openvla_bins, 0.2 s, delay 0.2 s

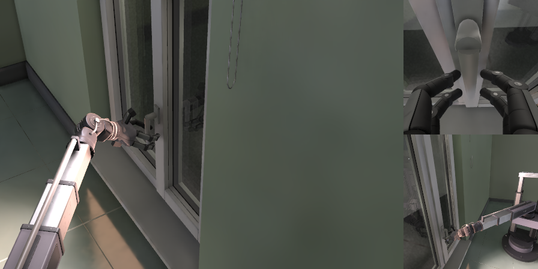R -175 5 1862, 69 10 72, 56 56 -61, 32, tips 18 -24 147, 18 24 147, -18 24 147, -18 -23 146. Camera 1739, 3 -75 -66

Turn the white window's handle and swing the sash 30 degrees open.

128 128 128 128 128 128 42 128 128 128 128 128 128 128 128 128 128 129 128
